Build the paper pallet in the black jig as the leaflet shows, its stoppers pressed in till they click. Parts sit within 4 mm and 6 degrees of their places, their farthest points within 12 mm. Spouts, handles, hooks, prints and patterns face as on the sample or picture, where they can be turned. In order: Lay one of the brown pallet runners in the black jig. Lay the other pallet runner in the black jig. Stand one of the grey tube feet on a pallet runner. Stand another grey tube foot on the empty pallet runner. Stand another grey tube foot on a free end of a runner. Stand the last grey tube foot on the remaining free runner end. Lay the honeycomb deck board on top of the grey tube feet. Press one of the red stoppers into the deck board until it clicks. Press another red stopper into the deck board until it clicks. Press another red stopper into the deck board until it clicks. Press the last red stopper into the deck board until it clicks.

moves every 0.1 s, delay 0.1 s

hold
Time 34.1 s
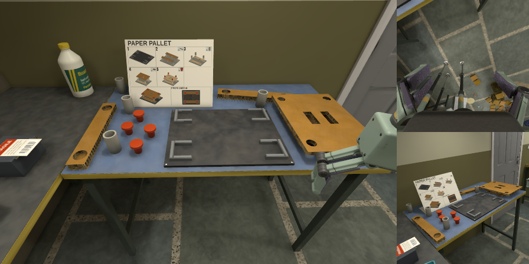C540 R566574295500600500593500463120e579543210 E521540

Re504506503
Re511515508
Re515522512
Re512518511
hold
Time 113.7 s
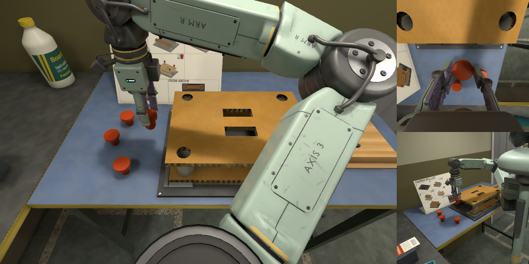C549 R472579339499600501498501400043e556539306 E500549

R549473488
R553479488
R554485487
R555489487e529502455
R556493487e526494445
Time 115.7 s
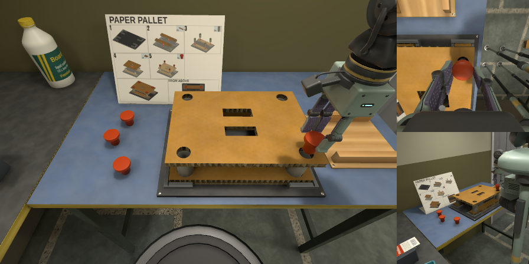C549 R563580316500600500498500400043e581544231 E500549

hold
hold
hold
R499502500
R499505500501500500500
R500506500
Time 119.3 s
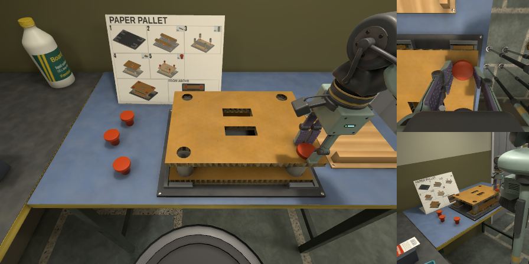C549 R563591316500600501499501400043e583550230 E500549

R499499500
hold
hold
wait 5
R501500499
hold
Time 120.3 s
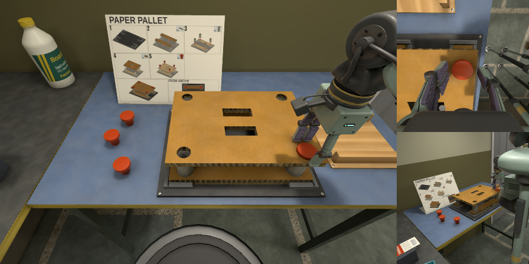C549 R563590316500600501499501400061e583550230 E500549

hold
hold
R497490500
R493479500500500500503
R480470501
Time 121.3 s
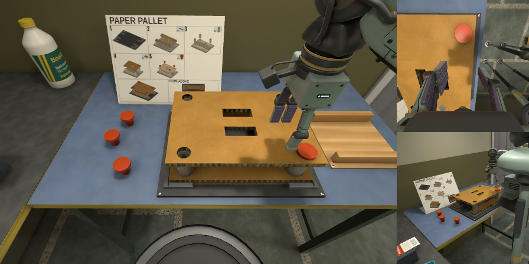C549 R539574317501600501499501400064e580540241 E500549

R444500502e500499540
R445504502e498500543
R444507502e496502548
R444508502e492500550
R444511502
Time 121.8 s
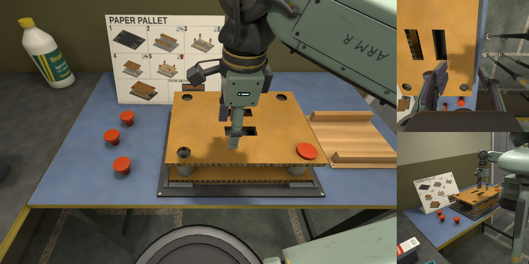C549 R513576318501600501499501400064e580539259 E500549

R445513502e482491546
R446515502e480498551
R447516503e477506557
R447518503e472511560
R448519502e468510556
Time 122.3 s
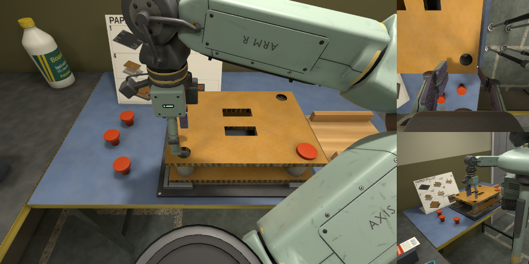C549 R482584319501600500499500400064e567538292 E500549

R447521502e463510553
R448522502e459511549
R450524503e459510542
R454526503e459517540
R460526502500500501500e464518533
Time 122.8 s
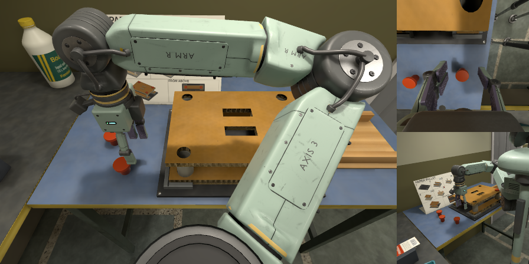C549 R458594320501600500499500400064e550541313 E500549

R470524501
R482520501
R492515501
R498509501
hold
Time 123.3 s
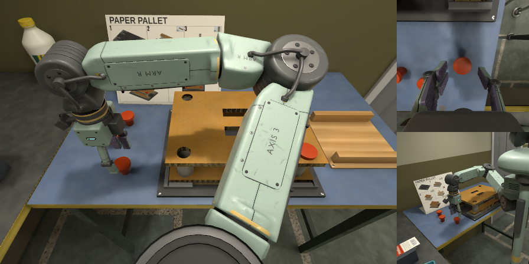C549 R447605321501600500499500400064e537547323 E500549

hold
hold
R500503500
R500507500
R500511500
R500512500500500501500
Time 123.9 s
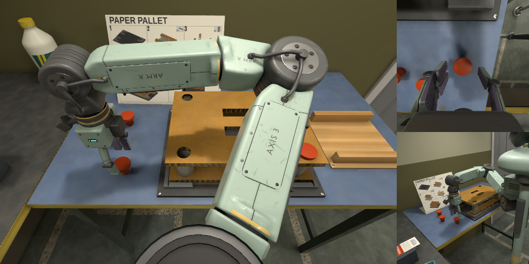C549 R447607321500600500499500400064e537548324 E500549

R500509500
R500506500500500500473
R500504501
hold
R500501500
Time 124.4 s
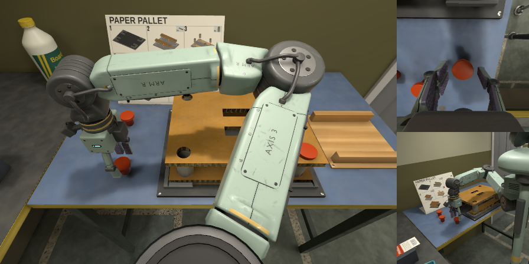C549 R447611321500600500499500400055e538550324 E500549

hold
hold
hold
hold
R500500500500500500490
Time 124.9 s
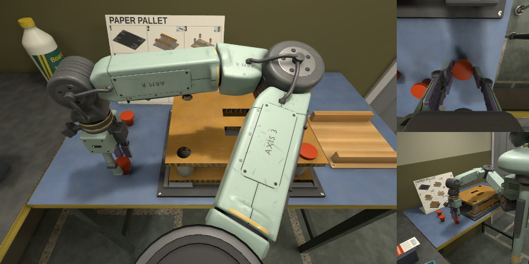C549 R447611321500600500499500400043e538550324 E500549

hold
hold
R502489500
R506477500
R516465499
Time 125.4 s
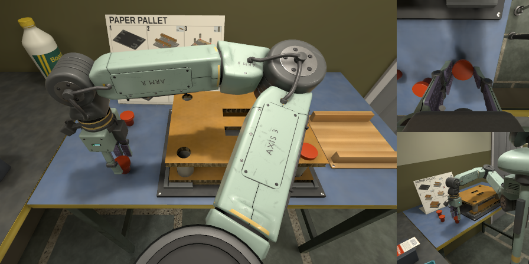C549 R448606321500600500499500400043e539548323 E500549

R527458497
R535457497
R539458497
R542461496
R545464496
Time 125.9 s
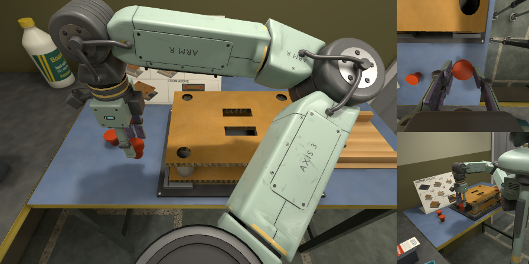C549 R463587320499600501499501400043e551544314 E500549

R548470496
R549476497e535499461
R543491497e531501462
R535504497e526502465
R522513498e518500473
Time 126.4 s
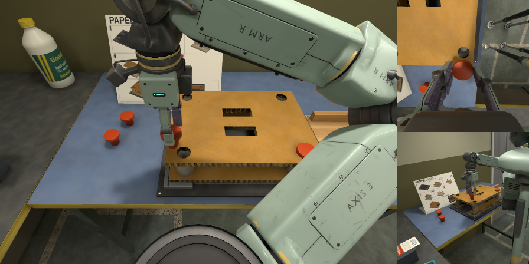C549 R488576317499600501499500400043e570545293 E500549

R510515499e509498484
R501510500500501500500
hold
hold
R500500500
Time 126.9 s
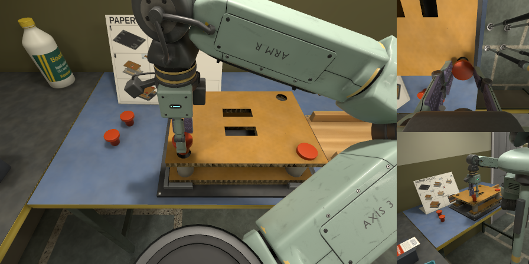C549 R490580317500600500498500400043e572545289 E500549

hold
R501502500
R501503500
R500505499
R500505499
R500506500
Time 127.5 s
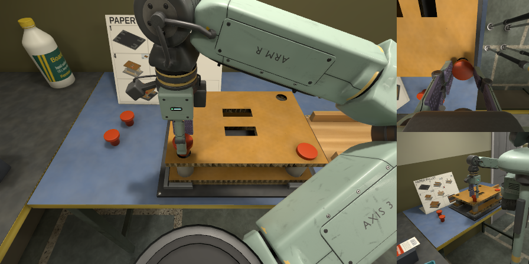C549 R491582317499600500498500400043e573546288 E500549

R500506500
R500506500
R500506500
R500506500
R500506500
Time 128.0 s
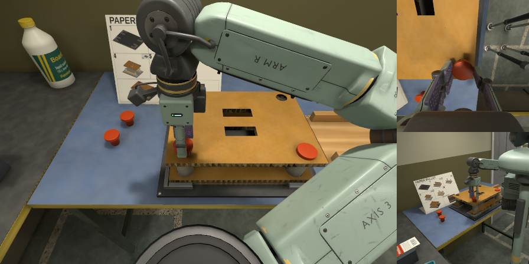C549 R491585317500600500498500400043e573548289 E500549

R500506500
R500506500
R500506500
R500505500
R500505500
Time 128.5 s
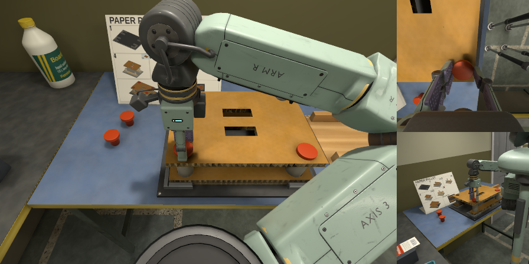C549 R491588317499600500498500400043e574549289 E500549

R500506500
R500506500
R500506500
R500506500
R500508500
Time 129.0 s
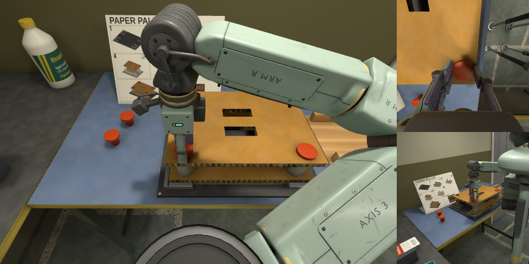C549 R490591317499600500498500400043e574550289 E500549

R500510500
R500513500
R500515500
R501517500
R500501501
R500500501
